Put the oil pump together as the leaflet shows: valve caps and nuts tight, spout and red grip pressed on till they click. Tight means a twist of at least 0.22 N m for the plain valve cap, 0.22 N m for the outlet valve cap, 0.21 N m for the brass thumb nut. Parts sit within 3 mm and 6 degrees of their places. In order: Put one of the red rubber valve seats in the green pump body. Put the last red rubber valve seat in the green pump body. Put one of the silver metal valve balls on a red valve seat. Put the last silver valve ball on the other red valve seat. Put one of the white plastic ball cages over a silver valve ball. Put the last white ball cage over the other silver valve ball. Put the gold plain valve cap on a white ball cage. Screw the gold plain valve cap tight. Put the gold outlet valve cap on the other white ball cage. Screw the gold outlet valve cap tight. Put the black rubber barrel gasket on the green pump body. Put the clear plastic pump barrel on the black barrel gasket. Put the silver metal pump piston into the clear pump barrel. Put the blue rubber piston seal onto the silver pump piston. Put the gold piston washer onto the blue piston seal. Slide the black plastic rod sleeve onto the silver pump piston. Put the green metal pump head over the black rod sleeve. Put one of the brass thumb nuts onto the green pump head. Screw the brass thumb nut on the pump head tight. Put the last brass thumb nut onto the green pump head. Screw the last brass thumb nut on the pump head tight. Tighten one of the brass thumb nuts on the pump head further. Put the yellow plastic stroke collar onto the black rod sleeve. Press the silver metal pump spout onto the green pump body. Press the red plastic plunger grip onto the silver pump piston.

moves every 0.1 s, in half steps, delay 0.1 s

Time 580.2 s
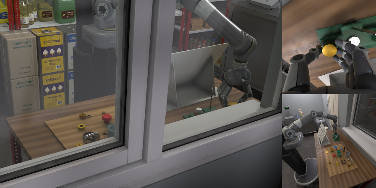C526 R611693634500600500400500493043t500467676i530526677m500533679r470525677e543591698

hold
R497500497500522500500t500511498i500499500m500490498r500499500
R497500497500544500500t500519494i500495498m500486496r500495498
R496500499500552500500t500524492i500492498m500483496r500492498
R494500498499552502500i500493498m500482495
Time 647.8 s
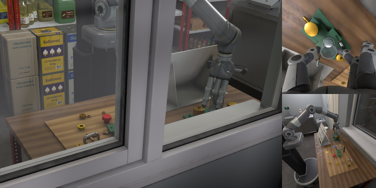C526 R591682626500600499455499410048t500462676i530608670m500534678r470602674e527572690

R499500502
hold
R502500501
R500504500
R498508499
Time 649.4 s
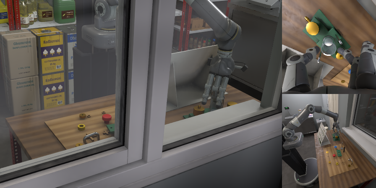C526 R591676626500600499456499410062t500456676i530611669m500541678r470608670e526569691

R478446489i500508494r500514489
R464454482i500507494r500511491
R449470475499500502500
R440484470i500505496r500504496e468478488
R430494464499500502500r500502498
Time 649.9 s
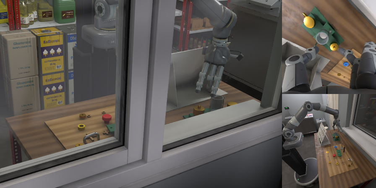C526 R580665621499600498456498410064t500455676i530615665m500542678r470623658e519561691

R419500459i500507495
R415500457497502501500i500505496
R415500457i500505495
R413500457
R412500454497502501500
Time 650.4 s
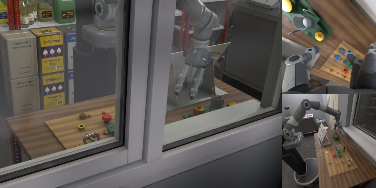C526 R557665609499600497455497411064t500455676i530623659m500543678r470624657e509557687

R414500455
R417500458497500501500
R416500456497500501500
R415500457497502501500
R417500458
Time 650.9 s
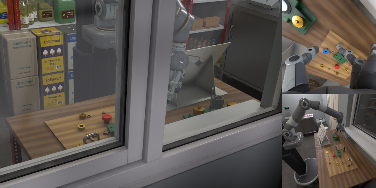C526 R533665596498600495454494411064t500455676i530624657m500543678r470624657e499555682

R424502462497502501500
R433506467
R446508472499500502500
R459508478499500502500
R471508484
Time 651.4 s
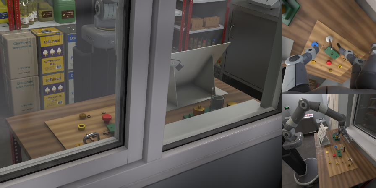C526 R517667587497600494453493412064t500455676i530624657m500543678r470624657e493557678

R485504493
hold
hold
hold
R500512500t500508500m500491500
R500526500t500512500m500488500
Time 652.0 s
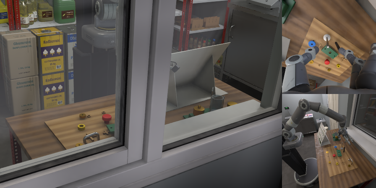C526 R515668586497600494453493412064t500455676i530624657m500542678r470624657e493557677

R499532502t500512500m500488500
R500528500t500512500m500487500
R500524500t500503500m500495499
R500520500t500512497i500496503m500481494r500495504
Rt500505500i500501500m500497500r500501500
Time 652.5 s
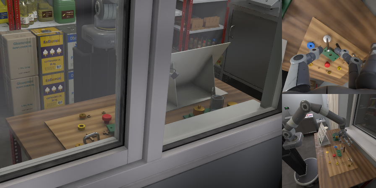C526 R515675586497600494453493412034t500469676i530624657m500527678r470624657e493560675

R499502502t500510497i500498502m500486496r500497502
Rt500500501i500502499m500505503r500502498
Rt500499501
Rt500500502m500502503r500503498
Rt500503501m500497501
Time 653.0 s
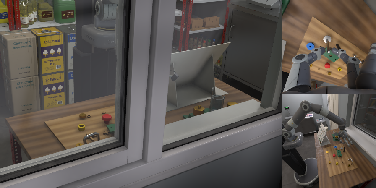C526 R515676586497600494453493412021t500475675i530625657m500520677r470623658e493560675

Rt500504500m500495500
Rt500505500m500494500
Rt500505500m500494500
Rt500505500m500494500
Rt500505500m500494500
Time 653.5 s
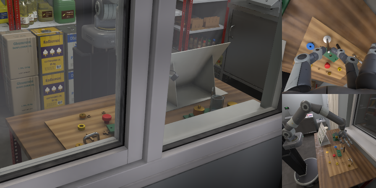C526 R515676587497600494453493412010t500480676i530625657m500514678r470625657e493560675

Rt500505500m500497500
Rt500504498m500492496r500499501
Rt500512494i500496503m500479489r500496504
Rt500520490i500492506m500467481r500492507
Rt500522489i500492507m500466480r500491507
